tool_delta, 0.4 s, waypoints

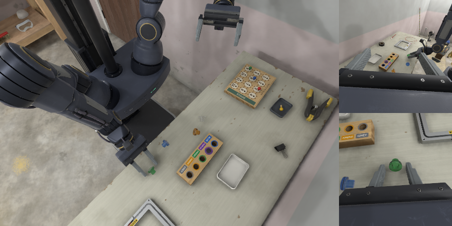R -118 703 165, 54 66 -52, -69 0 -72, 46. L 125 418 497, -25 16 -96, -97 0 25, 110. Camera 722, -5 87 49, 100 6 0

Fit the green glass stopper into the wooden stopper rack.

R500500500500500500460 L500500500
